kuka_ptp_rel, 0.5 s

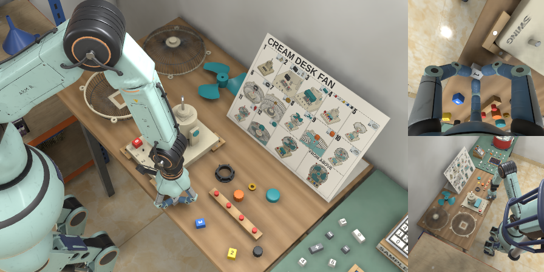R joints 43 41 120 22 14 -64, 272 -293 13, 0 -1 -100, 100 -1 0, 21, tips 0 -17 133, 17 10 133, -16 9 134. Torso joints 278. Base. Camera -75 -794 1168, 39 43 -81, 74 -67 0

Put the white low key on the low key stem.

PTP_REL {A1 -0.09, A2 -1.56, A3 0.61, A4 -1.34, A5 0.86, A6 1.47}
GRIP(5.9)
SET_thumb({thumb_x 0.0, thumb_y 1.4, thumb_z -2.8})
SET_index({index_x -4.6, index_y -2.6, index_z -4.3})
SET_middle({middle_x 4.2, middle_y -2.8, middle_z -4.2})
